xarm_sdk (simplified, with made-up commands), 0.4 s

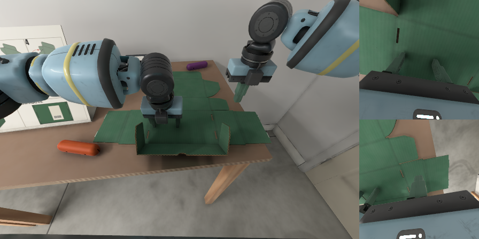R 561 -187 90, 0 0 -100, 1 -100 0, 0. L 508 53 16, 18 0 -98, 0 -100 0, 70. Base. Camera 214 1 370, 66 1 -75, 1 -100 0
right.set_servo_cartesian([561.3, -186.7, 90.4, -179.7, 0.1, 0.3])
right.set_gripper_position(0)
left.set_servo_cartesian([508.1, 52.7, 16.2, 180.0, -10.4, 0.1])
left.set_gripper_position(543)
base.move(0.0, 0.0, 0.0)

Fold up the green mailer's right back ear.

right.set_servo_cartesian([622.0, -205.9, 44.6, -179.9, 0.0, 0.3])
right.set_gripper_position(2)
left.set_servo_cartesian([508.1, 52.8, 0.4, 179.8, -9.8, 0.1])
left.set_gripper_position(544)
base.move(0.1, -0.1, 0.0)
